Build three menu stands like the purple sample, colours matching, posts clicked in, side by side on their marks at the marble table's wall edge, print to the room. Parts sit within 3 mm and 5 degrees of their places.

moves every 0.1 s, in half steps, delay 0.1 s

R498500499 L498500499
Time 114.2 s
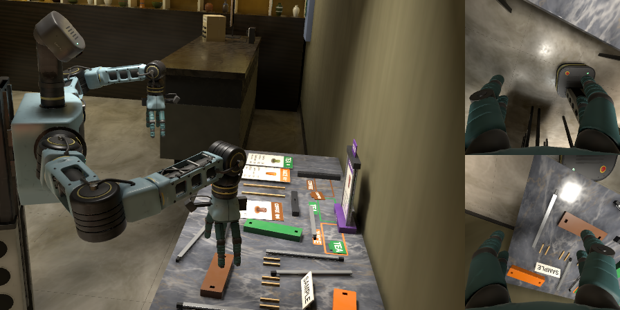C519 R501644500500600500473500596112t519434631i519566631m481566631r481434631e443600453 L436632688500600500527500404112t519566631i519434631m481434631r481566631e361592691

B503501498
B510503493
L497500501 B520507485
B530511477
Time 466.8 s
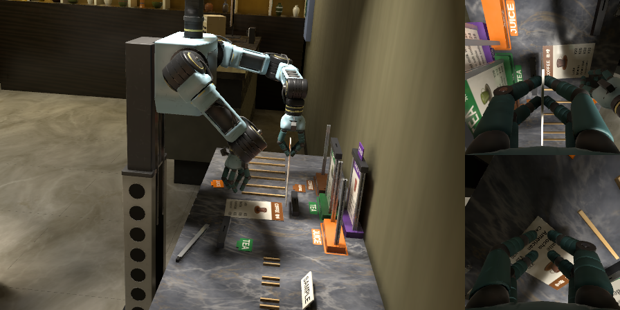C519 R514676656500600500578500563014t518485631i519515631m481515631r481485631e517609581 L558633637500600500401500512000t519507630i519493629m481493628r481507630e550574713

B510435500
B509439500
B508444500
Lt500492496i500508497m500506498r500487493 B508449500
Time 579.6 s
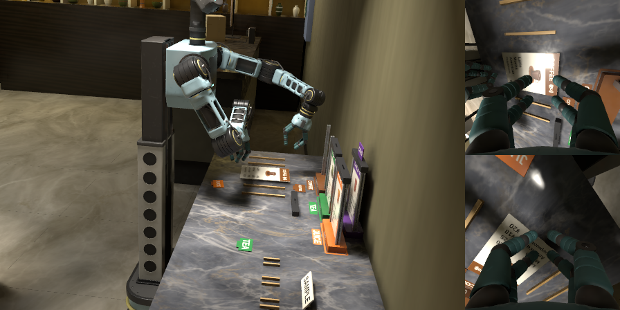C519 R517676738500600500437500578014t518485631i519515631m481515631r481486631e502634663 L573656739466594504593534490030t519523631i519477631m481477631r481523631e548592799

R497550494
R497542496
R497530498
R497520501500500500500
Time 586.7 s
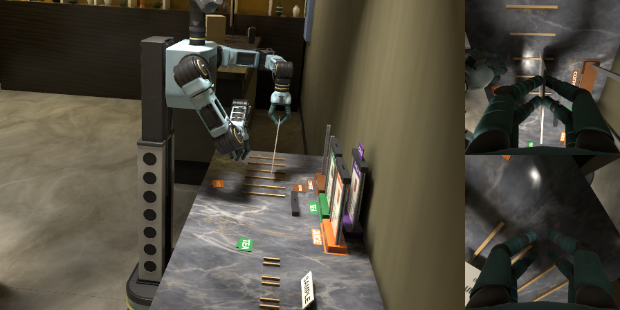C519 R517676746500600500435500576014t518485631i519515631m481515631r481485632e504634671 L558633740500600500599500490000t518508629i519493629m481493629r481507629e546580815

hold
hold
B500499500
B503493500
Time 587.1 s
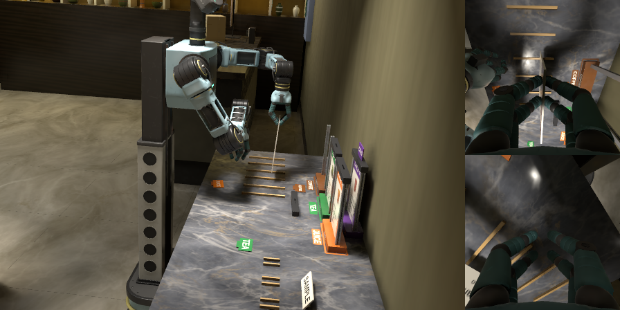C519 R517676746500600500435500576014t518485631i519515631m481515631r481485632e504634671 L558633740499600500599501490000t518508629i519493629m481493629r481507629e546580815

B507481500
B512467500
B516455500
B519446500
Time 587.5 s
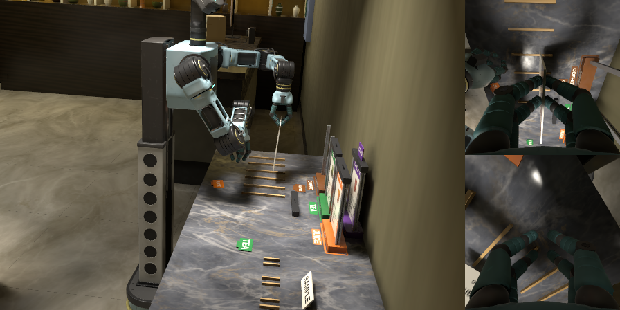C519 R519676737500600500435500576014t518485631i519515631m481515631r481485632e507634658 L560633732499600500599500490000t518508629i519493629m481493629r481507629e549580802

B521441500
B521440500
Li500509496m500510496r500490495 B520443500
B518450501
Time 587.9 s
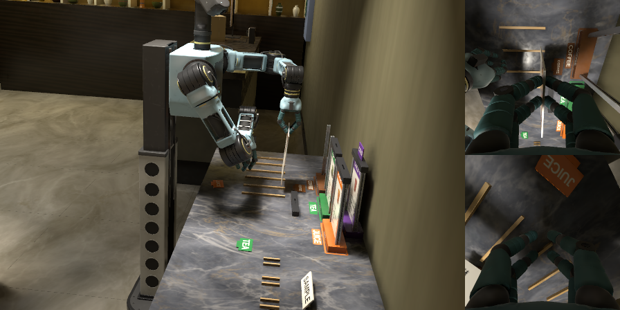C519 R525676711500600501435500576014t518485631i519515631m481515631r481485632e512634634 L566633705499600500599501490000t518508629i519494629m481493629r481508630e554580778

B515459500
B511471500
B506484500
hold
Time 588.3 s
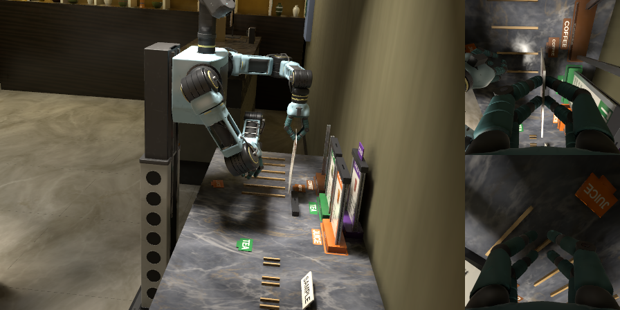C519 R528676694500600501435499576014t518485631i519515631m481515631r481485632e516634620 L570633688499600501599501490000t518508629i519494629m481493629r481508630e557580764

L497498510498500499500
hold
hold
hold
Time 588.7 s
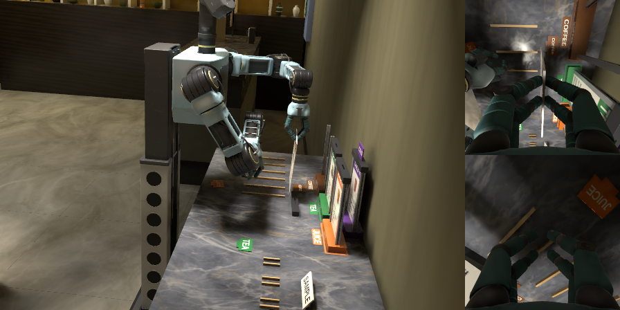C519 R528676696500600500435500576014t518485631i519515631m481515631r481485632e516634621 L569633690500600500599500490000t518508629i519494629m481493629r481508630e557580765

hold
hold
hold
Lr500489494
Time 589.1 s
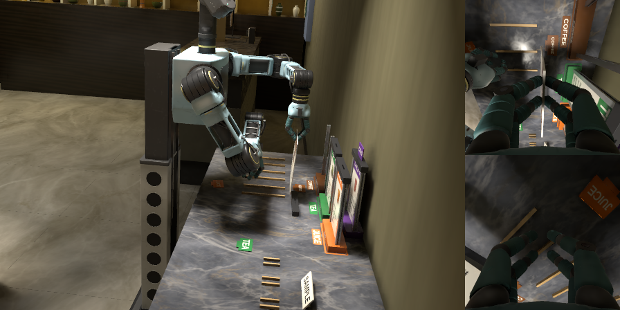C519 R528676695500600500435500576014t518485631i519515631m481515631r481485632e516634620 L570633689500600500599500490000t518508629i519494629m481493629r481508630e557580764

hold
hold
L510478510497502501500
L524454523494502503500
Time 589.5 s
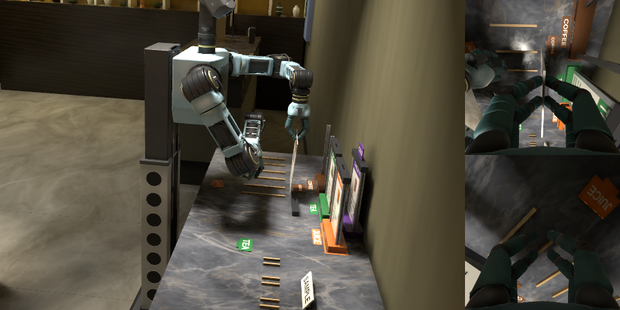C519 R528676695500600500435500576014t518485631i519515631m481515631r481485632e516634620 L570633689500600500599500490000t518508629i519494629m481493629r481508630e557580765

L543426538491502504500
L553406548491502504500
L563394556493502505500
L566388558494502503500
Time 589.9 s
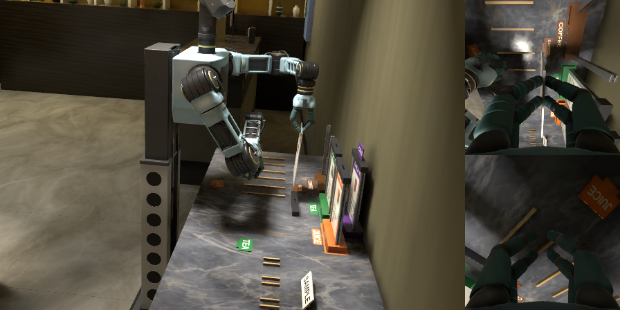C519 R528676695500600500435500576014t518485631i519515631m481515631r481485632e516634620 L576622695498600496599502489000t518508629i519494629m481493629r481508630e554575770

L568386559
L570388560496500500500
L571390561
L573392562497498496500e491440500
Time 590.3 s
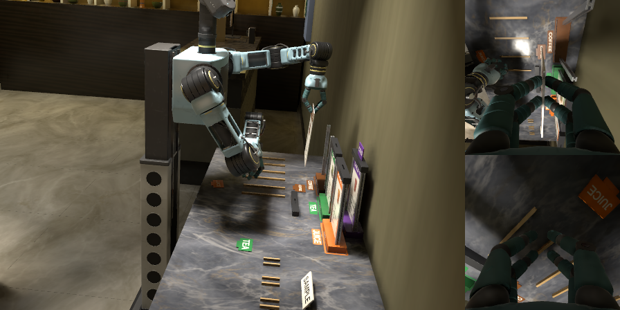C519 R528676695500600500435500576014t518485631i519515631m481515631r481485632e516634620 L588605704496600492599503488000t518508629i519494629m481493629r481508630e553569773

L576394561498498495500e490428494
L576398561499496493500e491426488
L569412553500494491500
L558428544501494489500
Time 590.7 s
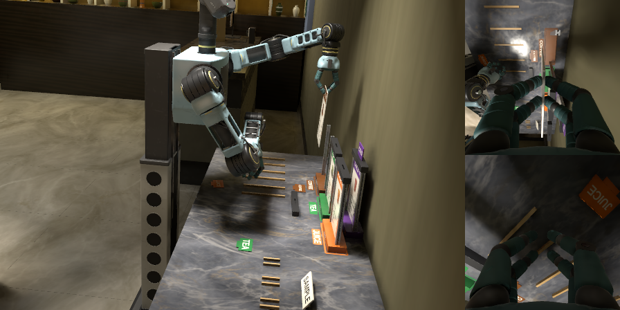C519 R528676695500600500435500576014t518485631i519515631m481515631r481485632e516634620 L600588714498600491599501489000t518508629i519494629m481493629r481508630e552559771

L542450531503494490500
L529466521503496490500
L516482512502496492500
L508490507
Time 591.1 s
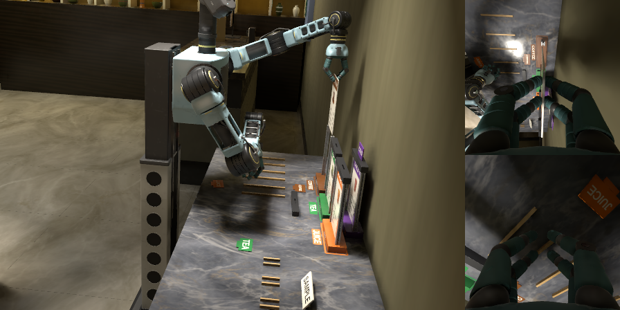C519 R528676695500600500435500576014t518485631i519515631m481515631r481485632e516634620 L607580720503600492600497492000t518508629i519494629m481493629r481508630e552555769

hold
hold
L497498498501500498500
hold
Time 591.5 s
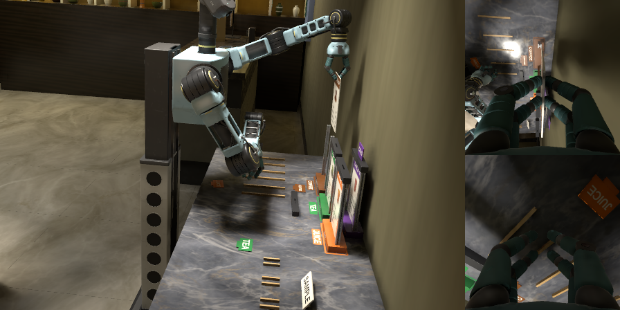C519 R528676695500600500435500576014t518485631i519515631m481515631r481485632e516634620 L608580720505600492600495493000t518508629i519494629m481493629r481508630e551555770

hold
hold
hold
hold
